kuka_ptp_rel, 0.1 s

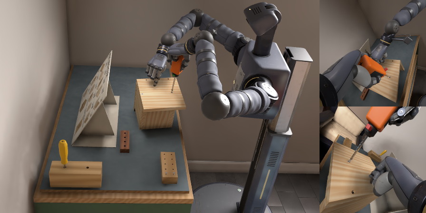R joints 104 45 -101 113 105 -29 -15, 490 -11 212, 19 29 -94, 21 92 32, 0, tips 21 44 80, 17 51 125, 7 43 74, -10 40 66, -22 39 59. L joints 112 49 -72 126 93 -71 53, 401 56 354, 5 -22 -97, -80 57 -17, 35, tips 19 -20 124, 23 -72 125, 6 -70 124, -10 -43 56, -22 -42 51. Torso joints 691. Base. Camera 466 1508 1093, 0 -83 -55, -100 -5 8

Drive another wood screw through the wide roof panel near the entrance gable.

R: SET_index({index_x 0.0, index_y -1.0, index_z -1.0})
L: PTP_REL {A1 -0.03, A2 0.02, A3 -0.02, A4 0.09, A5 -0.07, A6 0.03, A7 0.07}
L: GRIP(20.6)
